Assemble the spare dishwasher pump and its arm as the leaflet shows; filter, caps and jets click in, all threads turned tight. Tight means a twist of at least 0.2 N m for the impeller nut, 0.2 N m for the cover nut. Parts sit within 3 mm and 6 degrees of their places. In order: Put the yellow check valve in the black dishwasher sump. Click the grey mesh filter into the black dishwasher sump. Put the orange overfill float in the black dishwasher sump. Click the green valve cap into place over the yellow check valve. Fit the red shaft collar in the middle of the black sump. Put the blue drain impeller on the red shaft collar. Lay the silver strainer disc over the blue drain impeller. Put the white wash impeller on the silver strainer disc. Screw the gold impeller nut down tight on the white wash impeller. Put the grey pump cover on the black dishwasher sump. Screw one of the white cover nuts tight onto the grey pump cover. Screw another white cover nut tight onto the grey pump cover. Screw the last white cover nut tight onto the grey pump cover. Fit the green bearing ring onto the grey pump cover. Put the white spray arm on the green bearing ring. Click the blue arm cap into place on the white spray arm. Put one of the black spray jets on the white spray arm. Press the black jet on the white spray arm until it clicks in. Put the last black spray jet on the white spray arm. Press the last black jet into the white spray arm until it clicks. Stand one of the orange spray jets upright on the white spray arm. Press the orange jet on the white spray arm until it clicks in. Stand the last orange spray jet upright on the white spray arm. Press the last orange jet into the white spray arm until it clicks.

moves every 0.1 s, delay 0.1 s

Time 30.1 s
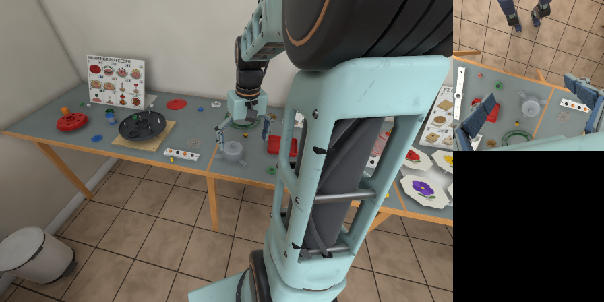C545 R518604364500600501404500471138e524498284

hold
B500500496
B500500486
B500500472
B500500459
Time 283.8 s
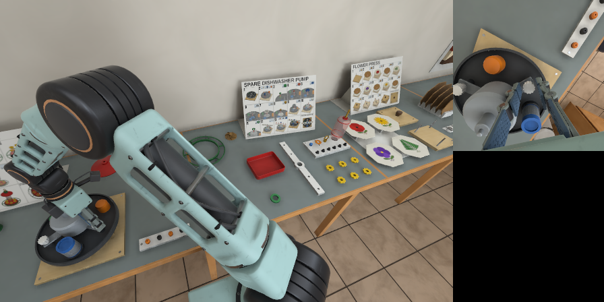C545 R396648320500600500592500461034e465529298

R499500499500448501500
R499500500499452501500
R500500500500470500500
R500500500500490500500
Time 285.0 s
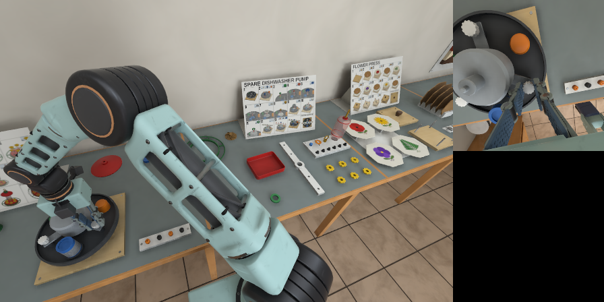C545 R395647320500600500593500536023e468531305

hold
R500500499500522500500
R500500500500544500500
R500500499500552499500e493496482
R500500500500552499500
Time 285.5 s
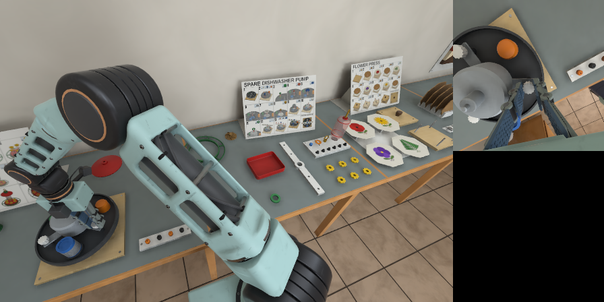C545 R396647320500600500600500494023e467530302

R500500500500552499500
R500500500500552499500
R499500500500553499500
R499500500500551499500
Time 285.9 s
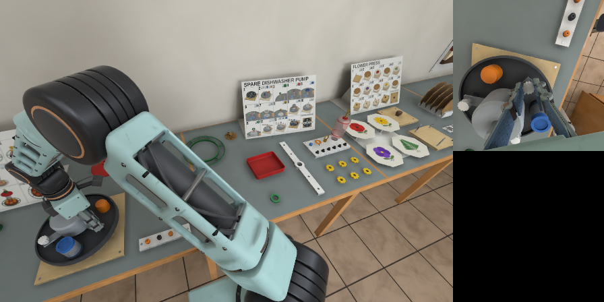C545 R396647320499600500566500425023e464529296

R499500500500552499500
R499500500500553499500
R499500501500553499500
R499500501500551499500e491503484
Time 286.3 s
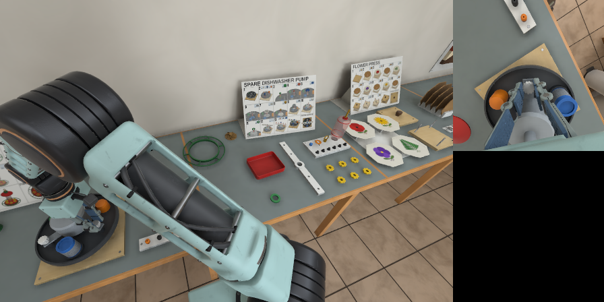C545 R396647320500600500493500400023e461528289

R499500501500552499500
R499500501500552499500
R499500502500552500500
R499500502501552500500
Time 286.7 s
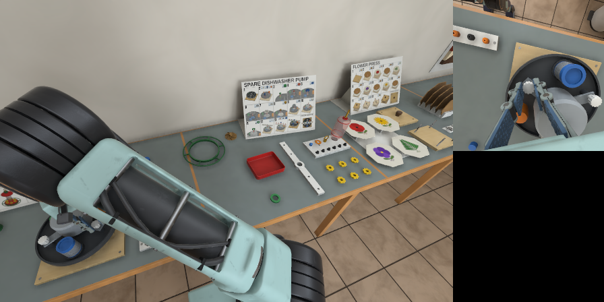C545 R396648320500600499424499435023e458529283

R499500502501551500500
R500500502501552500500
R500500502501552499500e492507482
R500500502501553499500
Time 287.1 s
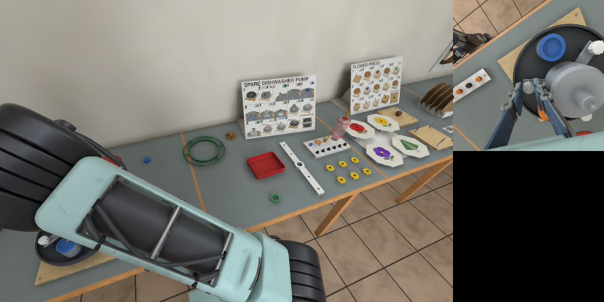C545 R395648320499600499400499508023e456531277

R500500502501551499500
R500500503501552499500
R501500502501552499500
R501500502500552499500
